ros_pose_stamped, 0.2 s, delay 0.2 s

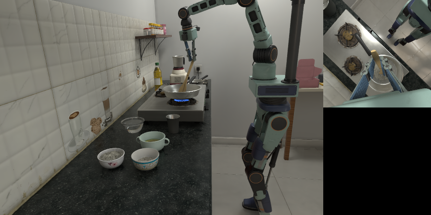R 469 -21 365, -12 -19 -97, -87 50 1, 20. Base. Camera 333 1489 501, 22 -93 -29, -97 -21 -6
pose: {position: {x: 0.4692, y: -0.0208, z: 0.3650}, orientation: {x: 0.498, y: -0.860, z: 0.053, w: 0.099}}
gripper: {position: 0.0202}
base: {forward: 0.0000, left: 0.0000, turn_left: 0.000}

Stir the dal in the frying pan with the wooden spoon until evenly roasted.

pose: {position: {x: 0.4813, y: -0.0037, z: 0.3711}, orientation: {x: 0.504, y: -0.854, z: 0.061, w: 0.110}}
gripper: {position: 0.0000}
base: {forward: 0.0000, left: 0.0001, turn_left: 0.000}
